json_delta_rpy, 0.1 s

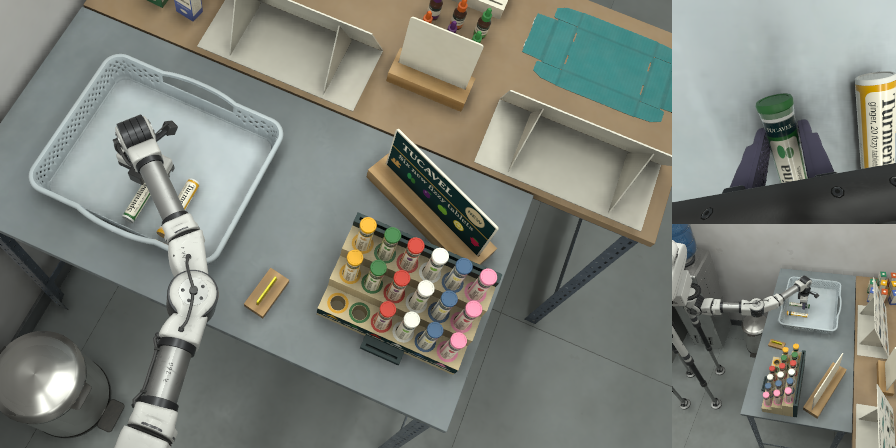R 904 176 879, 1 0 -100, -23 -97 0, 30. Base. Camera 244 -262 2494, 37 1 -93, 19 -98 7

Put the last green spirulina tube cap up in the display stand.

{"arm": {"grip": 0.00}}
